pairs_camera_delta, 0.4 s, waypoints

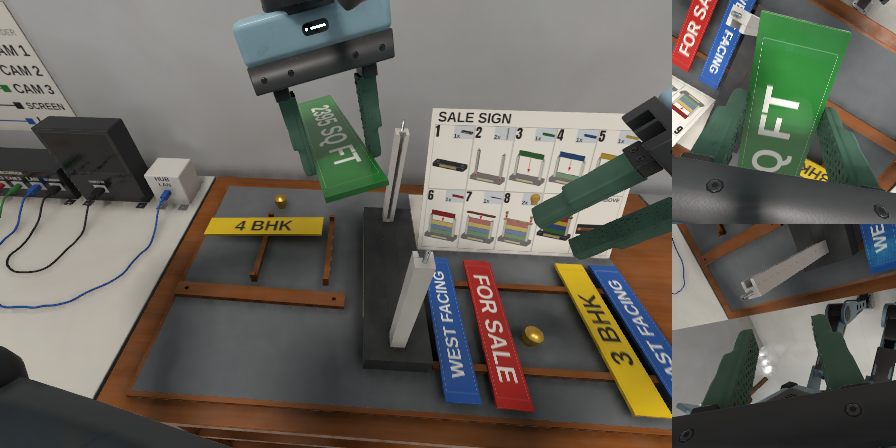R 204 4 270, -53 48 70, 81 53 24, 43. L 4 -70 299, 21 77 61, -96 28 -1, 54. Base. Head 15 46. Camera 560, 0 -69 -72

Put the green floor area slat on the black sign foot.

R: position x=+19 y=-59 z=+32 rotation rx=+7.3 ry=-19.7 rz=+18.7 grip=-2 | L: position x=+108 y=+37 z=-9 rotation rx=+6.4 ry=+19.2 rz=+5.1 grip=-9 | base forward=+0 left=+0 turn_left=+0.0 | head pan=-0.8 tilt=-0.1
